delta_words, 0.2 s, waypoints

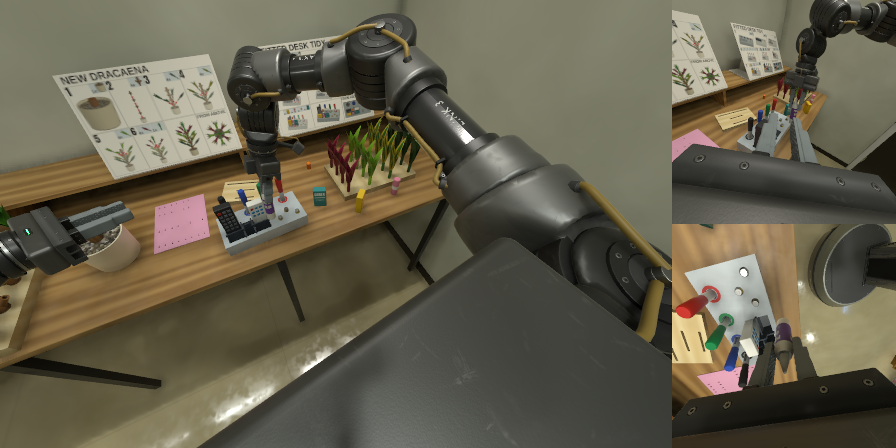R -187 460 458, -12 97 -20, 49 -12 -86, 24. L -395 332 287, 60 21 77, 79 0 -61, 19. Base. Head -32 52. Camera 658, 0 79 62, 100 0 0

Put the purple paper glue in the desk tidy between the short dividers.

R left 57 down 1 near 8 tipaway 2 close 2 L right 0 B500500500
